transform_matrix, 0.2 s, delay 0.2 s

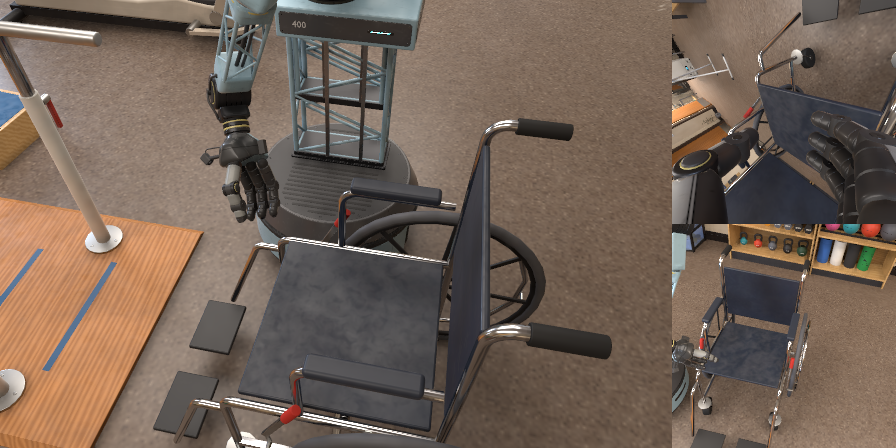R 598 -70 678, 66 32 -68, -75 19 -63, 67, tips 0 -46 176, 30 44 178, 0 44 178, -30 44 178. Camera 1340 286 1523, -65 -14 -74, -21 98 0
matrix: 0.070 -0.750 0.657 0.598 -0.929 0.192 0.318 -0.070 -0.365 -0.633 -0.683 0.678; gripper: 0.067; thumb: 0.000 -0.046 0.176; index: 0.030 0.044 0.178; middle: 0.000 0.044 0.178; ring: -0.030 0.044 0.178

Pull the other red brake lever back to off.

matrix: 0.067 -0.749 0.659 0.612 -0.930 0.192 0.313 -0.074 -0.362 -0.634 -0.683 0.691; gripper: 0.068; thumb: 0.000 -0.047 0.176
